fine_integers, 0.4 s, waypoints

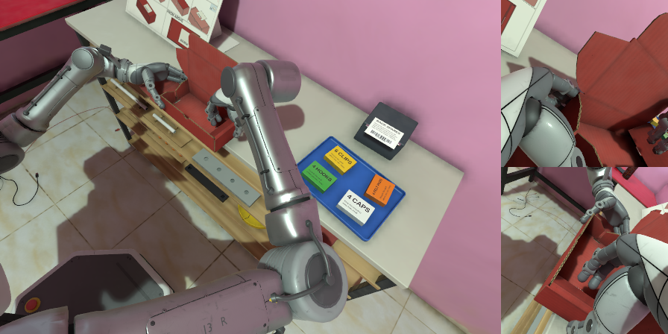R 619 -47 824, 0 0 -100, -2 100 0, 52, tips 13 19 133, 26 87 135, 6 87 135, -11 45 66. L 622 150 801, -2 -96 -27, -100 0 5, 102, tips 9 7 133, 25 -112 134, 7 -111 135, -11 -112 131. Base. Camera 280 -366 1372, 45 30 -84, 66 -75 9
61862,-4699,82356,238,-31398,29,5188,1339,1866,13347,2567,8696,13526,626,8651,13456,-1100,4461,6622,62246,15003,80120,14218,-13777,10246,10193,928,683,13299,2476,-11164,13403,679,-11094,13501,-1058,-11171,13128,0,0,0

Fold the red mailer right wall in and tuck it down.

61783,-4699,82472,239,-31368,24,5079,1363,1778,13379,2574,8597,13528,699,8464,13533,-1100,4358,7061,62247,14989,80077,14309,-13777,10304,8781,178,-519,13400,2473,-10566,13602,675,-10651,13516,-1015,-10679,13229,-1,-2,-6
